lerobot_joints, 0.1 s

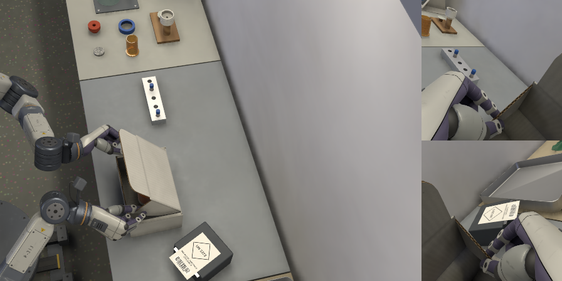R joints 10 33 -22 127 -15 -74 123, 572 -248 123, 81 36 -46, 41 -91 1, 0, tips 16 40 125, 17 56 126, 7 45 63, -11 43 56, -22 42 51. L joints 38 2 -65 103 -32 -100 141, 574 -53 124, 80 -38 -46, -43 -90 0, 0, tips 17 -38 125, 18 -53 126, 6 -45 63, -10 -43 56, -22 -42 50. Torso joints 626. Camera 488 -866 1503, 20 49 -85, 97 -25 8
{"right_j1.pos": 9.8, "right_j2.pos": 33.4, "right_j3.pos": -21.8, "right_j4.pos": 127.0, "right_j5.pos": -14.8, "right_j6.pos": -73.7, "right_j7.pos": 123.0, "right_grip.pos": 0, "right_thumb_x.pos": 16.1, "right_thumb_y.pos": 40.2, "right_thumb_z.pos": 124.7, "right_index_x.pos": 16.8, "right_index_y.pos": 55.6, "right_index_z.pos": 125.7, "right_middle_x.pos": 6.6, "right_middle_y.pos": 44.8, "right_middle_z.pos": 62.7, "right_ring_x.pos": -10.5, "right_ring_y.pos": 42.8, "right_ring_z.pos": 56.1, "right_little_x.pos": -22.0, "right_little_y.pos": 41.9, "right_little_z.pos": 50.8, "left_j1.pos": 38.1, "left_j2.pos": 1.7, "left_j3.pos": -64.7, "left_j4.pos": 102.5, "left_j5.pos": -32.3, "left_j6.pos": -100.2, "left_j7.pos": 140.8, "left_grip.pos": 0, "left_thumb_x.pos": 17.1, "left_thumb_y.pos": -38.3, "left_thumb_z.pos": 124.6, "left_index_x.pos": 18.2, "left_index_y.pos": -52.9, "left_index_z.pos": 125.8, "left_middle_x.pos": 6.3, "left_middle_y.pos": -44.8, "left_middle_z.pos": 62.8, "left_ring_x.pos": -10.0, "left_ring_y.pos": -43.0, "left_ring_z.pos": 55.7, "left_little_x.pos": -22.0, "left_little_y.pos": -41.8, "left_little_z.pos": 50.5, "t1.pos": 625.8}

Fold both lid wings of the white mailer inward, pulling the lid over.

{"right_j1.pos": 9.5, "right_j2.pos": 35.5, "right_j3.pos": -21.0, "right_j4.pos": 126.0, "right_j5.pos": -10.7, "right_j6.pos": -70.5, "right_j7.pos": 121.9, "right_grip.pos": 0, "right_thumb_x.pos": 17.0, "right_thumb_y.pos": 54.9, "right_thumb_z.pos": 119.4, "right_index_x.pos": 18.4, "right_index_y.pos": 40.8, "right_index_z.pos": 119.9, "right_middle_x.pos": 6.5, "right_middle_y.pos": 44.8, "right_middle_z.pos": 62.6, "right_ring_x.pos": -10.8, "right_ring_y.pos": 43.1, "right_ring_z.pos": 56.0, "right_little_x.pos": -21.6, "right_little_y.pos": 41.9, "right_little_z.pos": 50.7, "left_j1.pos": 37.7, "left_j2.pos": 0.8, "left_j3.pos": -64.9, "left_j4.pos": 101.5, "left_j5.pos": -32.6, "left_j6.pos": -101.3, "left_j7.pos": 140.8, "left_grip.pos": 0, "left_thumb_x.pos": 18.7, "left_thumb_y.pos": -53.3, "left_thumb_z.pos": 119.4, "left_index_x.pos": 19.0, "left_index_y.pos": -37.0, "left_index_z.pos": 119.8, "left_middle_x.pos": 6.3, "left_middle_y.pos": -44.8, "left_middle_z.pos": 62.7, "left_ring_x.pos": -10.2, "left_ring_y.pos": -43.3, "left_ring_z.pos": 55.6, "left_little_x.pos": -21.6, "left_little_y.pos": -41.8, "left_little_z.pos": 50.4, "t1.pos": 625.6}
